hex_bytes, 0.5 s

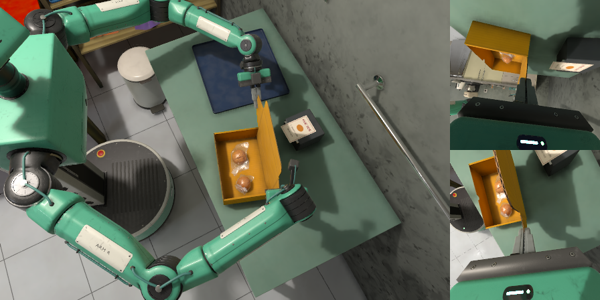R 165 962 226, -3 94 34, 100 0 8, 1. L 116 1021 566, 15 59 -79, 98 -1 19, 1. Base. Camera 1187, 0 93 36, 100 0 0

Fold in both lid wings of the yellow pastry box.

8247538136877FCBFBFAB7E371281C48A7FD586F8E800800800
